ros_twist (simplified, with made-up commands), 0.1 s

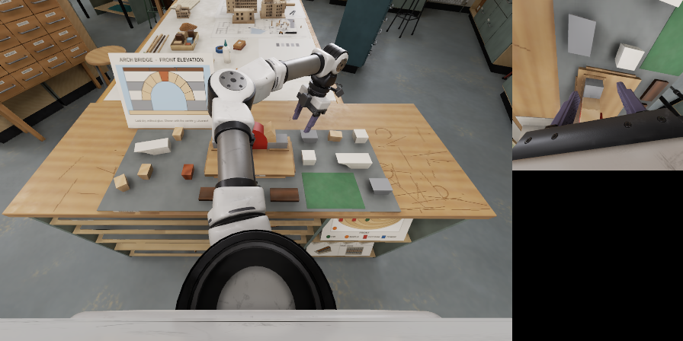R 804 -170 140, -10 23 -97, -90 -43 -1, 68. Base. Head 0 55. Camera 242 0 631, 57 0 -82, 0 -100 0

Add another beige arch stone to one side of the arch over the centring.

twist: {linear: {x: 0.021, y: -0.163, z: -0.036}, angular: {x: -0.57, y: -0.37, z: 1.00}}
gripper: {position: 0.068}
cmd_vel: {linear: {x: 0.000, y: 0.000}, angular: {z: 0.00}}
head: {pan: 0.00, tilt: 0.00}
